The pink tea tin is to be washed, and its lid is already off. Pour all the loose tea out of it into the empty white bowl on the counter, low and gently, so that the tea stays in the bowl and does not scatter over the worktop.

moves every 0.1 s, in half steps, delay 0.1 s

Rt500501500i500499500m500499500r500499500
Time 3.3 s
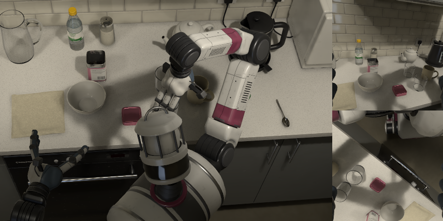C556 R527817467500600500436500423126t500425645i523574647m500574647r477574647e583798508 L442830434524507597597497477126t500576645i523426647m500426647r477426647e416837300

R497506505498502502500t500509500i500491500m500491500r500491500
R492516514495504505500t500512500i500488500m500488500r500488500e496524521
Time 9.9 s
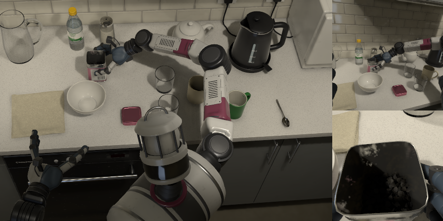C556 R456907574417556494493500600068t500454645i523540647m500540647r477540647e564849532 L442829434524507597597497477126t500576645i523426647m500426647r477426647e416837300

R500496500i500488499m500488499
R498484498
R497470496502500500500
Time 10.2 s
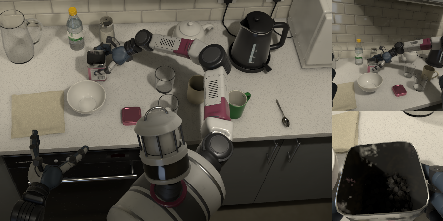C556 R456907574417556494493500600068t500454645i523539647m500539647r477539647e564848532 L442830434524507597597497477126t500576645i523426647m500426647r477426647e416837300

R494454491512494498500
R492448487524488496500
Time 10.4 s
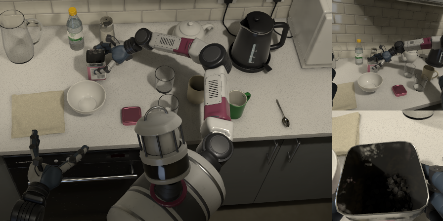C556 R456903573418556494492499600068t500454645i523539647m500539647r477539647e565845531 L442829434524507597597497477126t500576645i523426647m500426647r477426647e416837300

R487456484530484497500
R487468484532482496500
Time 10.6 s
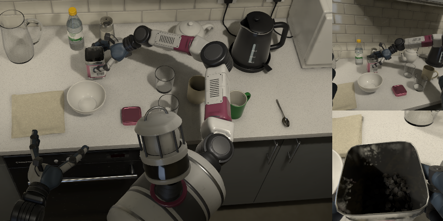C556 R455899572418558496489492599068t500454645i523539647m500539647r477539647e565843531 L442829434524507597597497477126t500576645i523426647m500426647r477426647e416837300

R489478482531482494500
R487478482531482494500
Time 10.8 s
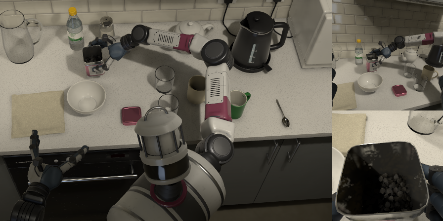C556 R454896570420559497482480596068t500454645i523539647m500539647r477539647e565840531 L442830434524507597597497476126t500576645i523426647m500426647r477426647e416837300

R487482482531482494500
R484484481531480494500e491486497
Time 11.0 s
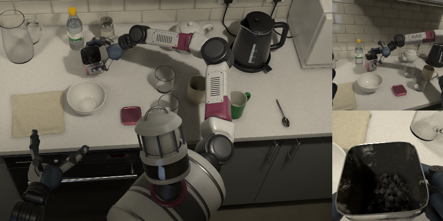C556 R452894568421561499475470592068t500454645i523539647m500539647r477539647e564837530 L442830434524507597597497476126t500576645i523426647m500426647r477426647e416837300

R486488478531480494500
R486490478531480494500
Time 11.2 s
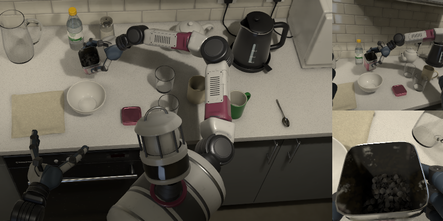C556 R450892566423563501466457584068t500454645i523539647m500539647r477539647e563834530 L442829434524507597597497477126t500576645i523426647m500426647r477426647e416837300

R484492481531480494500
R484492481530480497500
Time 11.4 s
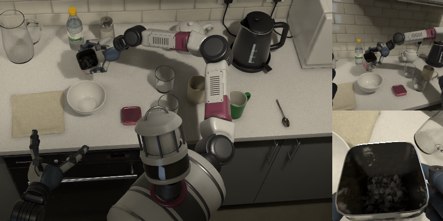C556 R449891564424565503459449576068t500453645i523539647m500539647r477539647e562832529 L442829434524507597597497477126t500576645i523426647m500426647r477426647e416837300

R484496479530478497500
R486498480530478497500
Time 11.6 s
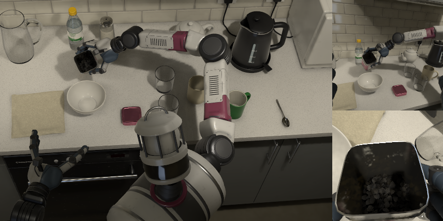C556 R447890562424565504455443569068t500453645i523539647m500539647r477539647e562831529 L442830434524507597597497477126t500576645i523426647m500426647r477426647e416837300

R486498480530478497500
R486500480530480497500
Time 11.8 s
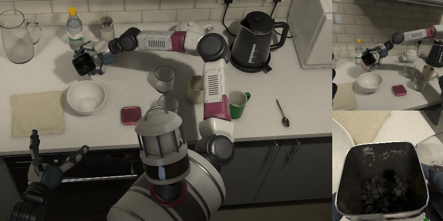C556 R445890560425566506447435555068t500453645i523539647m500539647r477539647e560829528 L442830434524507597597497477126t500576645i523426647m500426647r477426647e416837300

R486502480530480497500
R487502482532478496500
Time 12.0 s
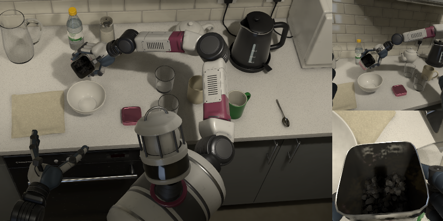C556 R444890557425566507443431543068t500453645i523539647m500539647r477539647e559828528 L442830434524507597597497477126t500576645i523426647m500426647r477426647e416837300

R489504484532478496500
R489506486530480497500
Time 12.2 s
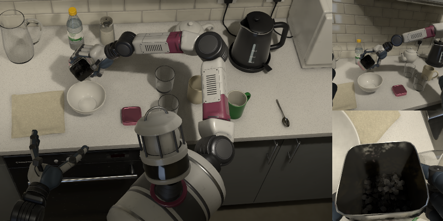C556 R443891556426566509440428533068t500453645i523539647m500539647r477539647e558827528 L442829434524507597597497477126t500576645i523426647m500426647r477426647e416837300

R492504489524484498500
R494502491516488499500
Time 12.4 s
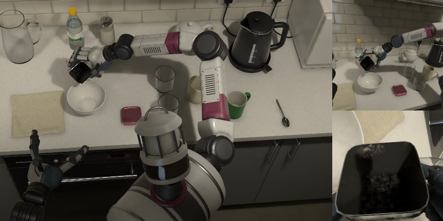C556 R441891554426566511436425518068t500453645i523539647m500539647r477539647e556825527 L442830434524507597597497477126t500576645i523426647m500426647r477426647e416837300

R497502494508492499500
hold
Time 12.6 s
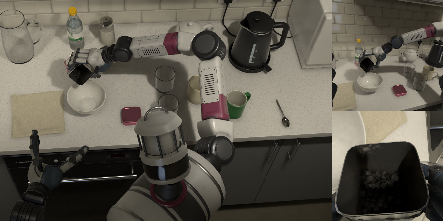C556 R441892553425566511435425511068t500453645i523539647m500539647r477539647e556825527 L442829434524507597597497477126t500576645i523426647m500426647r477426647e416837300

hold
hold
